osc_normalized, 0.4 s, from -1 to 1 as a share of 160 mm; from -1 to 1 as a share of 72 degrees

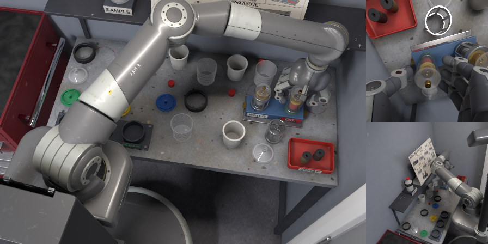R 505 -516 125, 1 2 -100, 22 98 2, 57, tips 0 -41 176, 30 38 178, 0 39 178, -30 38 178. Base. Camera -183 -330 1199, 43 12 -90, 24 -97 -1

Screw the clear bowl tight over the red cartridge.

[0.004, 0.003, 0.000, 0.000, 0.001, 0.542, 0.25, 0.000, 0.000, 0.000, 0.000, 0.000, 0.000, 0.000, 0.000, 0.000, 0.000, 0.000, 0.000, 0.000, 0.000, 0.000]
